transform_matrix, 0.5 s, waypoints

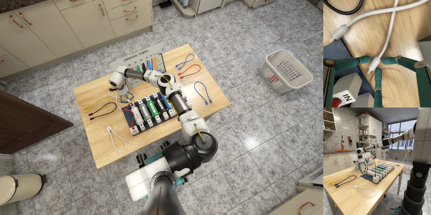R 613 1 13, -7 -5 -100, 57 -82 0, 24, tips 0 -23 199, 14 11 198, -12 10 198. Base. Camera 48 -29 1122, 32 -16 -93, -44 -90 0
matrix: 0.816 0.574 -0.068 0.613 0.572 -0.819 -0.047 0.001 -0.082 -0.001 -0.997 0.013; gripper: 0.024; thumb: 0.000 -0.023 0.199; index: 0.014 0.011 0.198; middle: -0.012 0.010 0.198
base: 0.000 0.000 0.000

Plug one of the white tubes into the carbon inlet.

matrix: 0.816 0.574 -0.068 0.613 0.572 -0.819 -0.047 0.001 -0.082 -0.001 -0.997 0.026; gripper: 0.035; thumb: 0.000 -0.024 0.199; index: 0.020 0.012 0.199; middle: -0.020 0.012 0.199
